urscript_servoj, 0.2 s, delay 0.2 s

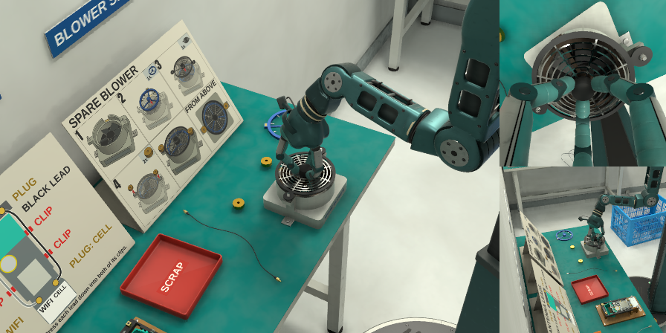R joints -12 -7 104 28 -68 134, 374 111 97, 0 0 -100, -59 -81 0, 23, tips 0 -20 152, 18 10 152, -16 9 152. Torso joints 837. Camera -400 712 1076, 61 -36 -70, -57 -82 -7
servoj([-0.2124, -0.1235, 1.8217, 0.4807, -1.1786, 2.3472])
rq_move(216)
set_thumb([0.000, -0.020, 0.152])
set_index([0.018, 0.010, 0.152])
set_middle([-0.016, 0.009, 0.152])
set_torso([0.837])

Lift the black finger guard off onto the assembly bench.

servoj([-0.2158, -0.1200, 1.8559, 0.4721, -1.2111, 2.3698])
rq_move(241)
set_thumb([0.000, -0.011, 0.149])
set_index([0.006, 0.004, 0.146])
set_middle([-0.005, 0.004, 0.147])
